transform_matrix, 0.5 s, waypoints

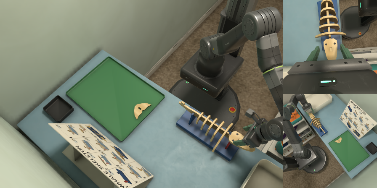R 421 358 172, 1 -40 -91, -100 0 -1, 71. Base. Camera 951 363 1185, -36 -39 -85, -65 75 -7
matrix: -0.003 -1.000 0.009 0.421 -0.914 -0.001 -0.405 0.358 0.405 -0.010 -0.914 0.172; gripper: 0.071
base: 0.000 0.000 0.000

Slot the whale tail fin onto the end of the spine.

matrix: -0.508 -0.854 -0.110 0.479 -0.809 0.517 -0.278 0.197 0.294 -0.052 -0.954 0.179
